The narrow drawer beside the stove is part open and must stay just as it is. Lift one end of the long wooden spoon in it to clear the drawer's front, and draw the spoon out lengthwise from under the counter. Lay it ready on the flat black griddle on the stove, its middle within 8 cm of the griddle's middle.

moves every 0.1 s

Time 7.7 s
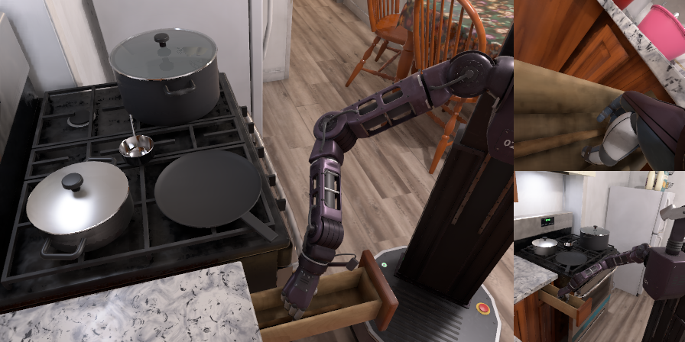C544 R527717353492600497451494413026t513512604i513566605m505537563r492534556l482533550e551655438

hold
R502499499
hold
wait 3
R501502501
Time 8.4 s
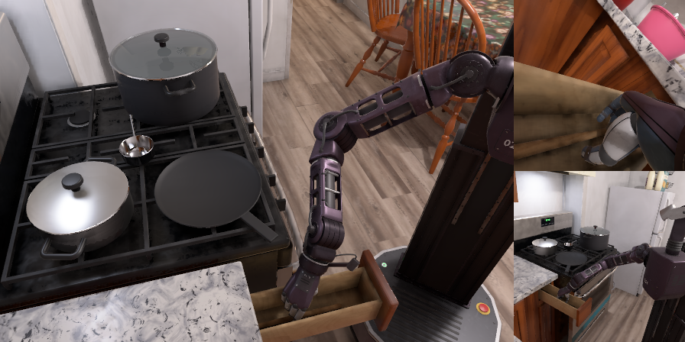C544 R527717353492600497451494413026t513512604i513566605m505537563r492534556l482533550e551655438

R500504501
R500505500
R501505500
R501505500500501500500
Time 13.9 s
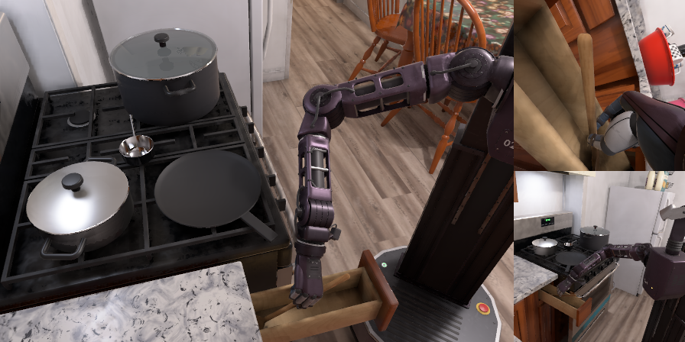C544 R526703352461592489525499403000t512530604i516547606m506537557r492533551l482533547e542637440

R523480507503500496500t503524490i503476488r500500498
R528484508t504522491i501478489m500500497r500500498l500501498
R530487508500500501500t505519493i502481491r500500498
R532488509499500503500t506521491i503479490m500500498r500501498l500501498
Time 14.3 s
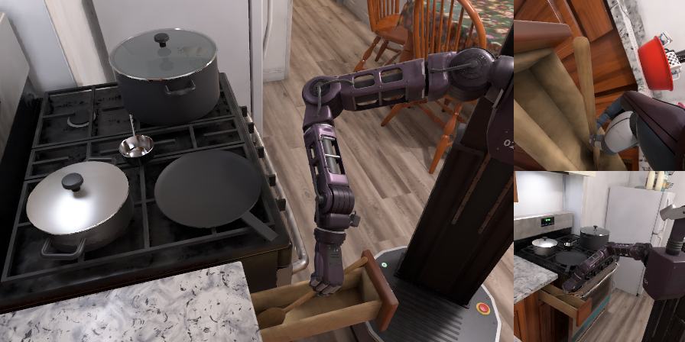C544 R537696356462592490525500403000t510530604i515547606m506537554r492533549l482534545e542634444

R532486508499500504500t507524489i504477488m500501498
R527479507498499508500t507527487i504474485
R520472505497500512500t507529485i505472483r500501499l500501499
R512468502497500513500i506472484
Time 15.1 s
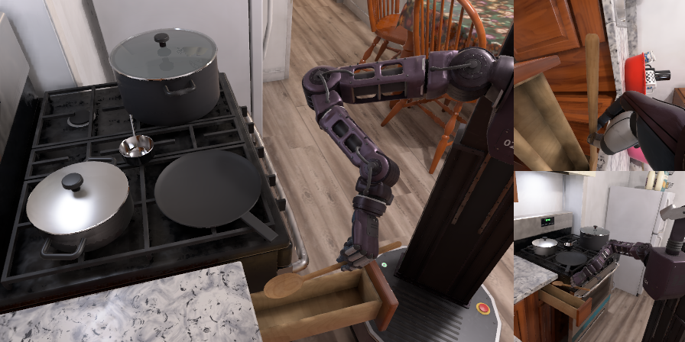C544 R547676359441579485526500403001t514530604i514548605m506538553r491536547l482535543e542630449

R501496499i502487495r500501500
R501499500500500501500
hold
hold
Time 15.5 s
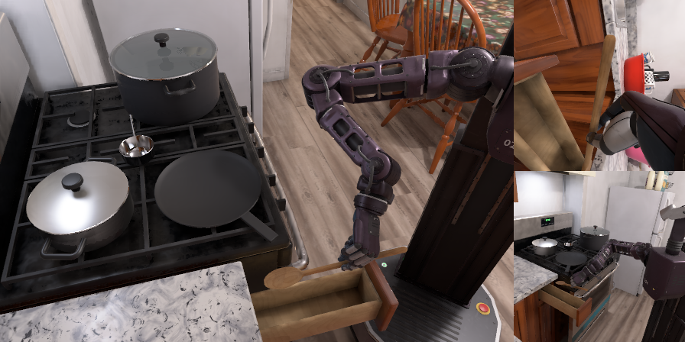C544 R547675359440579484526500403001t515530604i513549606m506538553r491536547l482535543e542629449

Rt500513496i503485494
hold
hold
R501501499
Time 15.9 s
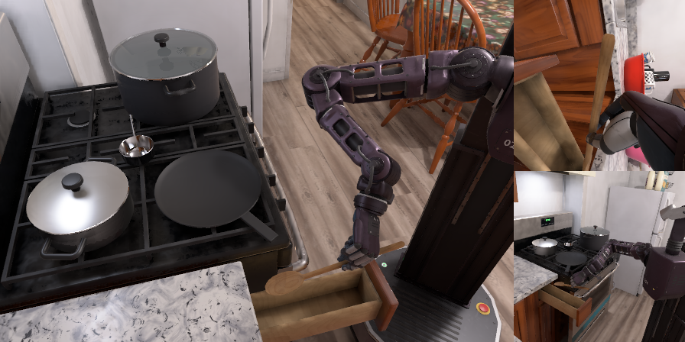C544 R547675359440579484526500403001t515529604i515548606m506538553r491536547l482535543e542629449

hold
hold
hold
R501490500499500502500
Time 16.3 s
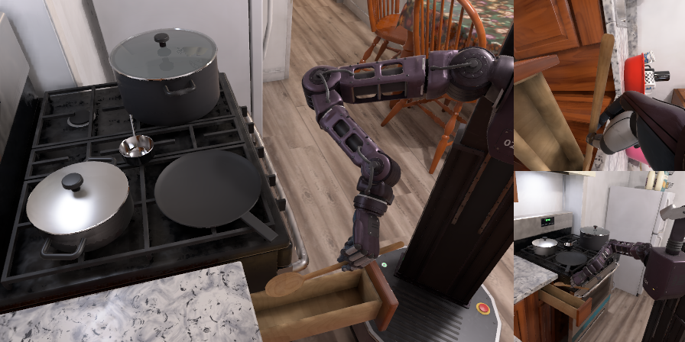C544 R547676358440579484526500403001t515529604i515548606m506538553r491536547l482535543e542630449

R499479501499501505500
R494469503498502507500
R486466505498502508500t499513495
R472470506498503508500
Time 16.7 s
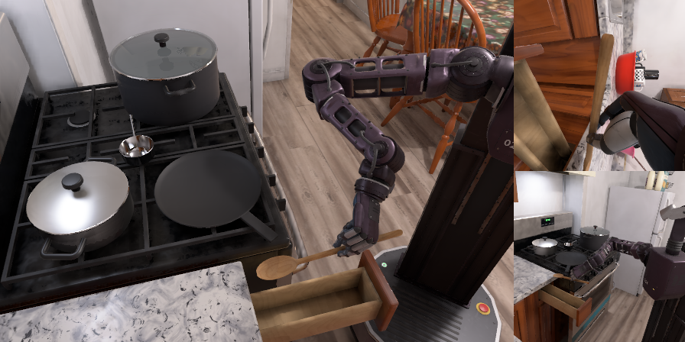C544 R542663360432572484523500403001t514529604i515548606m506538553r491536547l482535543e541626451

R459477508499504507500
R452481512499505505500
R451482517499505503500t503517494i502482492
R453482523498505502500t503520492i502480490
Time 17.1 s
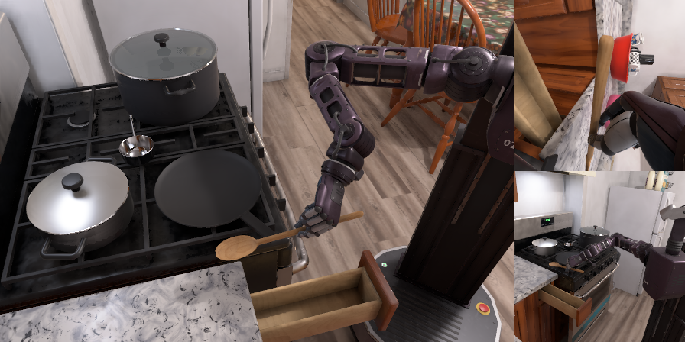C544 R522655366427568488517500401001t512529604i513548605m506538553r491536547l482535543e543619459

R456483527498506501500t504522491i503477489
R457486532498506501500t503521491i504479490
R458490534497506501500t504523490i504478489
R459495536497507501500t503515495i501485494
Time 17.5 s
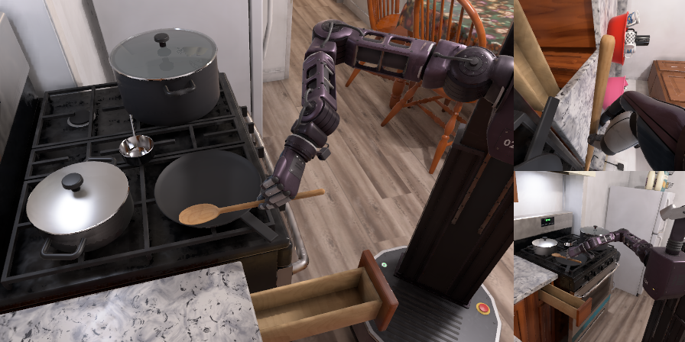C544 R503650379426566491508496400000t512529604i513547605m506538553r491536547l482535543e547611469

R460499537497507500500t503514496i502487495
R462500539496507500500t503514495
R465501540496507500500t502514495e510492515
R469505540496506500500
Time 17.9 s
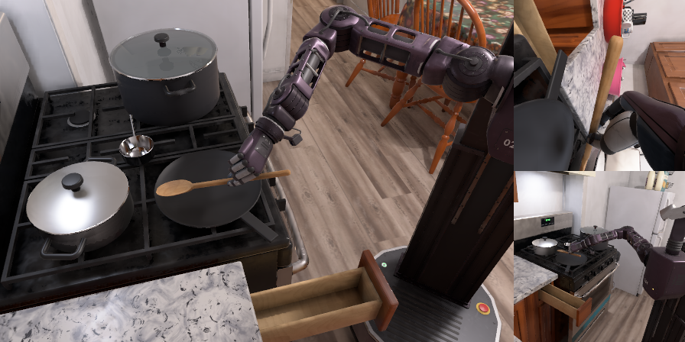C544 R487651396426567495498491400001t514529604i514548606m506538553r491536547l482535543e551605476

R474509537495504500500
R481515530495503499500
R487518522496502499500
R492521513497501499500
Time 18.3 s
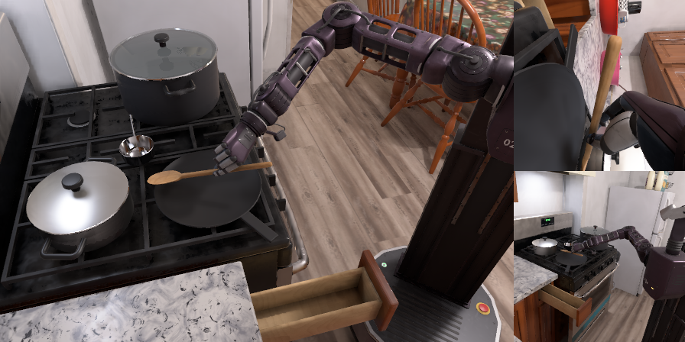C544 R479657408426567493494484401001t514529604i514548606m506538553r491536547l482535543e554605479

R496521506
R499519501
R501516500500500499500
R501514500
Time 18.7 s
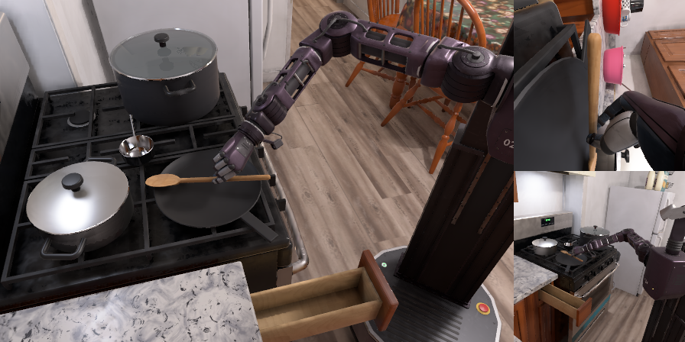C544 R479664409427568493494483402001t514529604i514548606m506538553r491536547l482535543e553610479

R501511500
R501506499
hold
hold
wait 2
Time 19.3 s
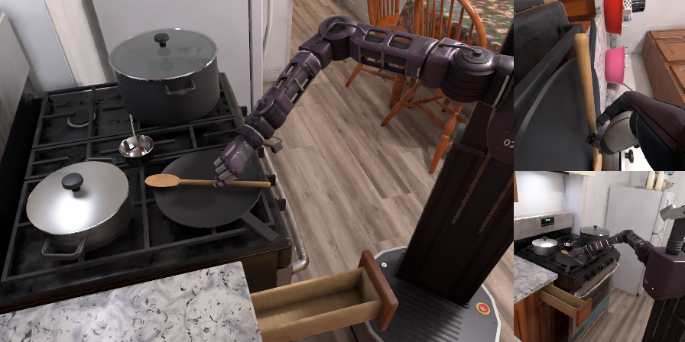C544 R479667409427568493494483402001t514529604i514548606m506538553r491536547l482535543e553612479

R501500500
R501501500
R501502499
R501502499
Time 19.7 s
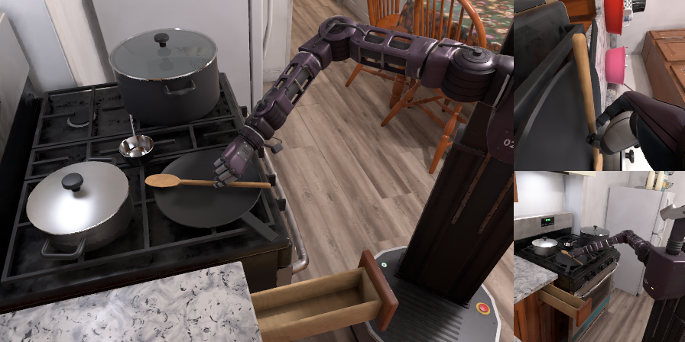C544 R479668409427568493494483402001t513529604i514548606m506538553r491536547l482535543e553613479

R501502499
R501503500
R501499499t502514495i502485494
Rt503515494i502484493
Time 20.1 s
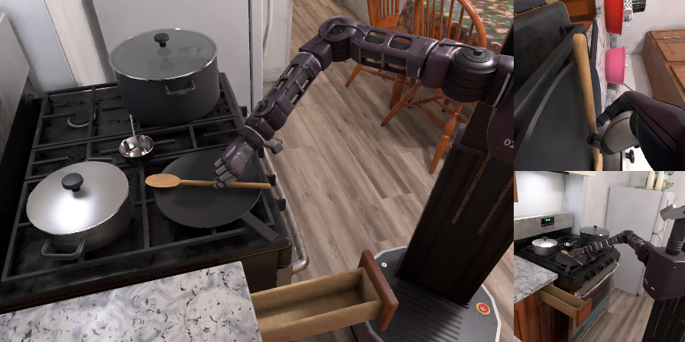C544 R479668409427568493494483402001t513530604i515548606m506538553r491536547l482535543e553613479

Rt503515495
hold
hold
hold
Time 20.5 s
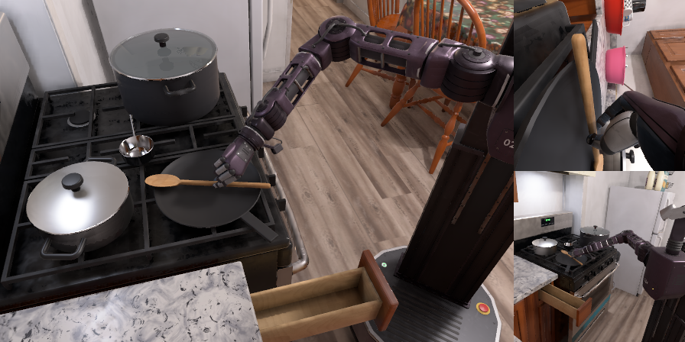C544 R479668409427568493494483402001t513529605i514547605m506538553r491536547l482535543e553613479

Rt501511497i501490497
Rt500503499i500498499
Rt500499500i500502500
Rt500496500i500503500
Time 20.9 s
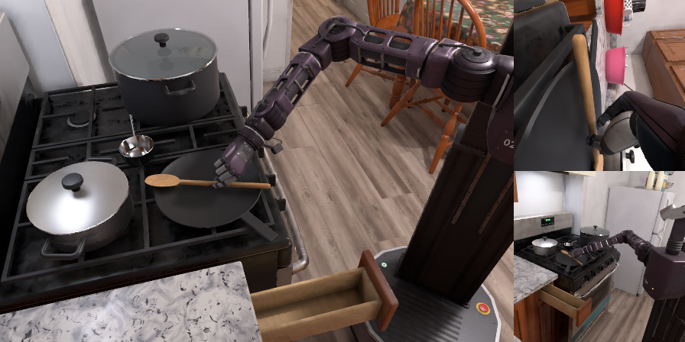C544 R479668409427568493494483402003t513528605i513550605m506538553r491536547l482535543e553613479

R501500500500499500500t500493500i499507500m500500501r500500501l500500501
Rt500485499i500515499m500499504r500498503l500499503
Rt500489500i500513500r500499503l500499502
Rt500493500i500508500m500499506r500498505l501498504
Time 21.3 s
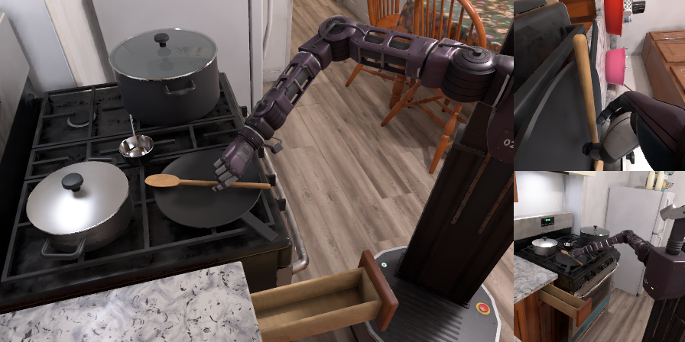C544 R479668409427568492495483402022t513515604i513563605m506537556r492535550l481534545e553613479

Rt500499500m500500505r500500503l500499502
Rm500500505r500500503
Rr500500502l500500501
hold
R501499499r500500502l501500501
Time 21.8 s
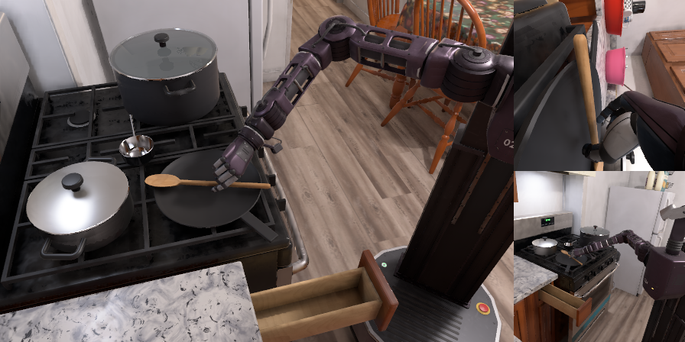C544 R479668409427568492495483402022t513515604i513564605m506536562r492534554l482533548e553613479

R501498499l501500501
R501495499r500500501l500500501
R502489500501500500500l500500501
R504482500503500501500l500500501
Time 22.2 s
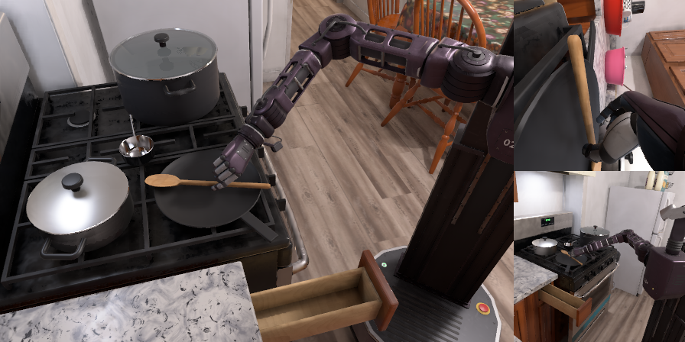C544 R479666409427568492495483402022t513515604i513564605m506536562r492534555l482533549e553611479

R507475499505500502500
R510469498507500503500
R513466497507500503500l500500501
R514466497506500504500
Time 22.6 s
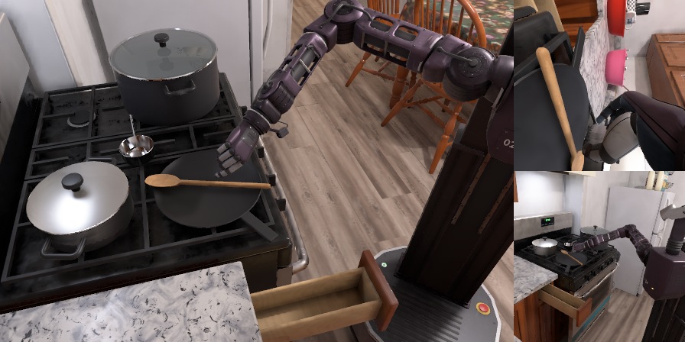C544 R482654409425566498495492400022t513515604i513564605m506536562r492534555l482533549e555601480

R516466498506500504500
R517468498505500504500
R516475498504500504500
R512483499502500503500e507497507
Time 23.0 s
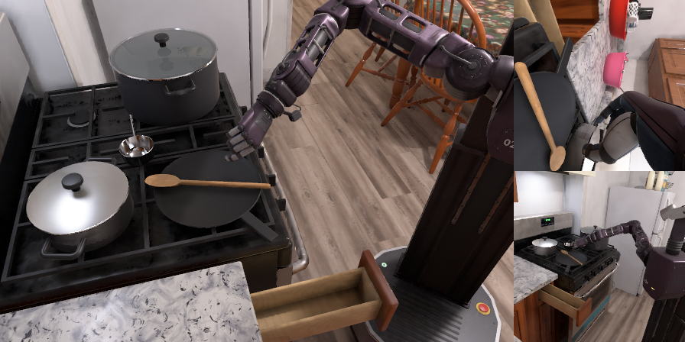C544 R488642408421562503495499400022t513515604i513564605m506536562r492534555l482533550e559593483

R507491499501500502500e504501505
Re501501501
hold
hold
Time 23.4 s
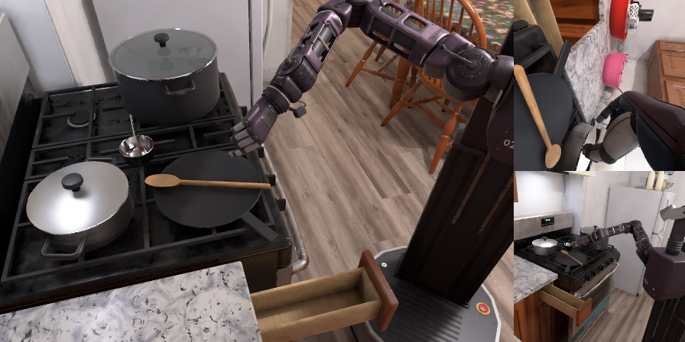C544 R490640408420560503495500400022t513515604i513564605m506536562r492534555l482533550e560594484

hold
hold
hold
hold
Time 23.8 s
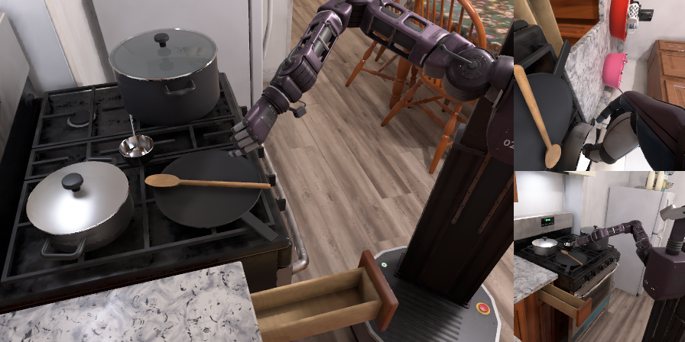C544 R490639409420560503495500400022t513515604i513564605m506536562r492534555l482533550e560594484

hold
hold
hold
hold
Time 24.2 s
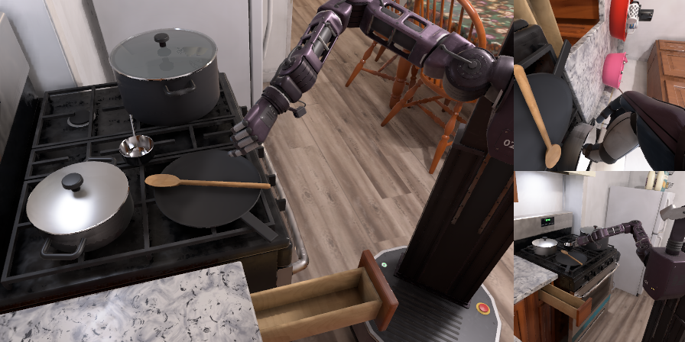C544 R490639408420560503495499400022t513515604i513564605m506536562r492534555l482533550e560594484

done
